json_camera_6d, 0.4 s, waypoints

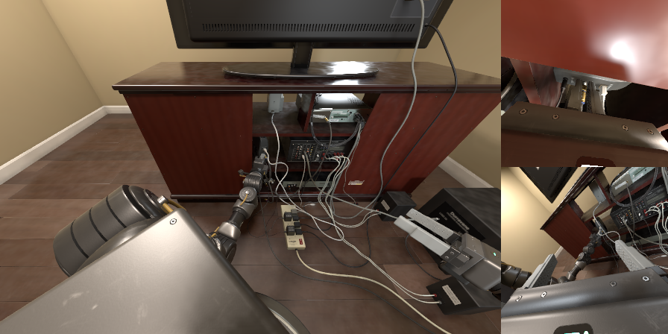R 345 112 362, -52 -51 69, 79 4 62, 110. L 66 -53 909, 26 -63 74, 3 -76 -65, 10. Head 45 41. Camera 812, 0 -75 -66
{"right": {"position": [0.345, 0.112, 0.362], "rotation": [0.341, -0.858, -0.384, 0.787, 0.036, 0.616], "gripper": 0.110}, "left": {"position": [0.066, -0.053, 0.909], "rotation": [-0.965, -0.192, 0.179, 0.030, -0.756, -0.654], "gripper": 0.010}, "head": [0.780, 0.722]}

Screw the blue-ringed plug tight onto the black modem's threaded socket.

{"right": {"position": [0.345, 0.112, 0.362], "rotation": [0.340, -0.858, -0.384, 0.787, 0.036, 0.616], "gripper": 0.110}, "left": {"position": [0.067, -0.055, 0.906], "rotation": [-0.935, -0.352, 0.053, 0.258, -0.772, -0.580], "gripper": 0.000}, "head": [0.782, 0.721]}
